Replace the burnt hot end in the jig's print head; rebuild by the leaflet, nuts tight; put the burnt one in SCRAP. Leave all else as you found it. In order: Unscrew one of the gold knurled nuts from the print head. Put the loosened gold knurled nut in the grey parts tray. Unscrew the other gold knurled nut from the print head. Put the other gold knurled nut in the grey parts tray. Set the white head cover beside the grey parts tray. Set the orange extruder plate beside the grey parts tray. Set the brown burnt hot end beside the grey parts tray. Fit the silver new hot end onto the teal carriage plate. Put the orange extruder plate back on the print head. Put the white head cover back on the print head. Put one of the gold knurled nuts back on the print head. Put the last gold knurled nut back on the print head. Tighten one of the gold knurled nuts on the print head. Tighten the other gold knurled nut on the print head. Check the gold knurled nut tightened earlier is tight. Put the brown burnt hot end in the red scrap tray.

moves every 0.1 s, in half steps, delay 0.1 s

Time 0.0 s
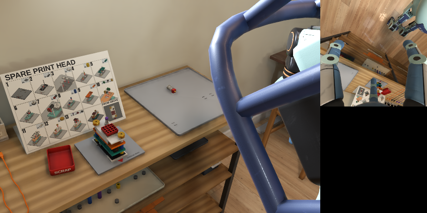C535 R594636434500600500426500433142t500418647i571541647m429541647e580554350

hold
B501499500
B505496500
B511491499
B516486498
B521482498
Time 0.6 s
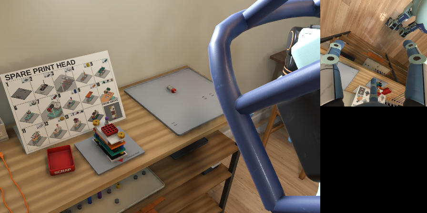C535 R594635436500600500426500433142t500418647i571541647m429541647e580554353

B525478498
B530474498
B533471497
B536469497
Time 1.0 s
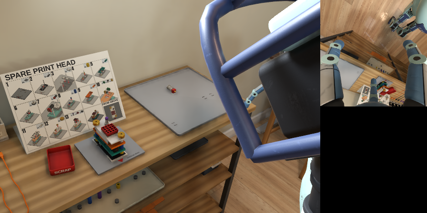C535 R594635451500600500425500434142t500418647i571541647m429541647e580554367

B538467497
B541465497
B542464496
B543463496
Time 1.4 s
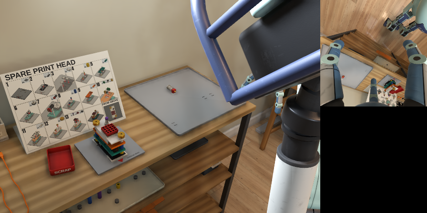C535 R595636473500600500425500434142t500418647i571541647m429541647e580554390

B543462496
B543463497
B542464497
B539466497
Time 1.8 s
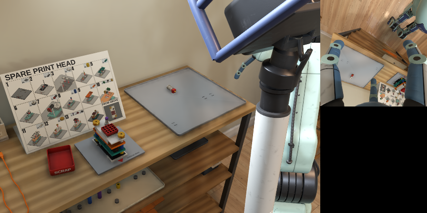C535 R596636499500600500424500435142t500418647i571541647m429541647e581554415

B537468496
B535470497
B531473497
B527476498
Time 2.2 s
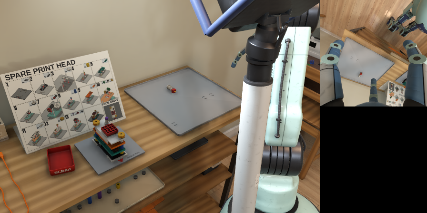C535 R598636521500600500423500436142t500418647i571541647m429541647e581554437

B523480498
B518484498
B514488499
B508493500
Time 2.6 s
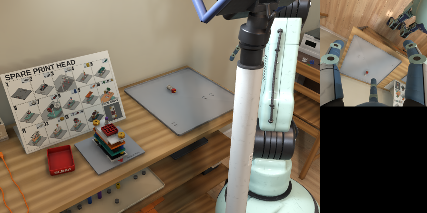C535 R599636534500600500423500436142t500418647i571541647m429541647e582554451

B503498500
hold
hold
hold
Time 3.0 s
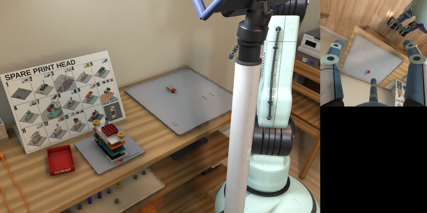C535 R599636537500600500423500437142t500418647i571541647m429541647e582554454

hold
R490500496t500512500i490494500m510494500
R476500487500502500500
R456500479500506500500t500511500i491495500m509495500
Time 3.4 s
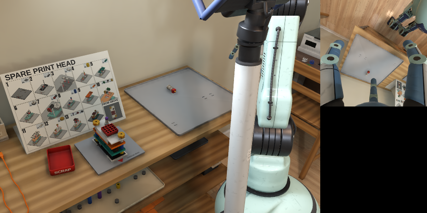C535 R598636537500600500423500437142t500421647i569540647m431540647e582553453

R435500471500508500500t500507499i491495499m509495499
R418498463500510500500t500506500i491495500m509495500
R407500457500510500500t500505500i491495500m509495500
R404500454499510501500t500506500i490494500m510494500
